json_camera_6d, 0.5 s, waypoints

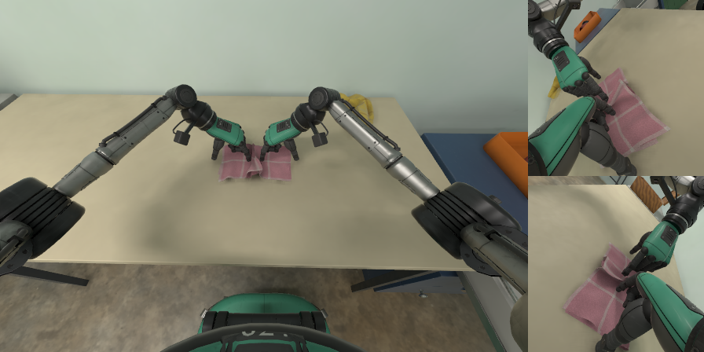R 41 -57 606, 3 54 84, -100 0 4, 66, tips 15 -12 123, 16 94 127, 7 43 74, -10 40 66, -21 39 60. L -96 -57 606, -4 55 84, -100 -3 -3, 66, tips 15 12 123, 15 -95 126, 6 -44 74, -10 -40 66, -22 -40 59. Base. Head 0 45. Camera 1254, 0 -59 -81
{"right": {"position": [0.041, -0.057, 0.606], "rotation": [-0.025, 0.839, -0.544, -0.999, -0.004, 0.040], "gripper": 0.066, "thumb": [0.015, -0.012, 0.123], "index": [0.016, 0.094, 0.127], "middle": [0.007, 0.043, 0.074], "ring": [-0.010, 0.040, 0.066], "little": [-0.021, 0.039, 0.060]}, "left": {"position": [-0.096, -0.057, 0.606], "rotation": [-0.012, 0.836, -0.549, -0.999, -0.032, -0.027], "gripper": 0.066, "thumb": [0.015, 0.012, 0.123], "index": [0.015, -0.095, 0.126], "middle": [0.006, -0.044, 0.074], "ring": [-0.010, -0.040, 0.066], "little": [-0.022, -0.040, 0.059]}, "base": [0.000, 0.000, 0.000], "head": [0.001, 0.786]}

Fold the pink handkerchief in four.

{"right": {"position": [0.039, -0.054, 0.610], "rotation": [-0.023, 0.836, -0.548, -0.999, 0.007, 0.053], "gripper": 0.068, "thumb": [0.015, -0.012, 0.123], "index": [0.016, 0.098, 0.126], "middle": [0.007, 0.043, 0.074], "ring": [-0.010, 0.040, 0.067], "little": [-0.021, 0.039, 0.059]}, "left": {"position": [-0.095, -0.055, 0.610], "rotation": [-0.013, 0.834, -0.552, -0.998, -0.040, -0.038], "gripper": 0.064, "thumb": [0.015, 0.012, 0.123], "index": [0.016, -0.092, 0.127], "middle": [0.006, -0.044, 0.075], "ring": [-0.010, -0.040, 0.066], "little": [-0.022, -0.040, 0.059]}, "base": [0.000, 0.000, 0.000], "head": [0.002, 0.786]}
